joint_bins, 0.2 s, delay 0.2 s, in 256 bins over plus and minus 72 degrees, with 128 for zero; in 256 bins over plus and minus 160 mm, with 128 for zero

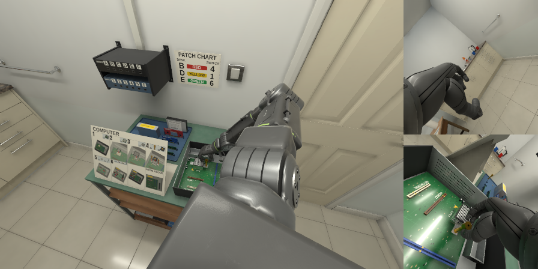R joints -27 86 -34 91 52 9 22, 308 -494 83, 0 -1 -100, 97 25 0, 23, tips 14 21 104, 20 57 105, 6 57 105, -8 34 54, -18 32 48. L joints 13 53 -8 126 29 -64 26, 532 300 377, 41 8 -91, -90 15 -40, 28, tips 13 -11 91, 13 -67 92, 5 -36 62, -8 -34 55, -18 -33 50. Torso joints 922. Base. Head -60 46. Camera 94 -71 773, 35 -61 -72, -87 -50 0

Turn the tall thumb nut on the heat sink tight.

141 125 121 118 93 147 142 66 128 128 128 128 128 128 128 128 128 128 128 128 128 128 128 128 128 128 128 128 128 128 90 128 128 128 128 128 128 128 128 128 128 128 128 128 128 128 128 128 128 128 128 128
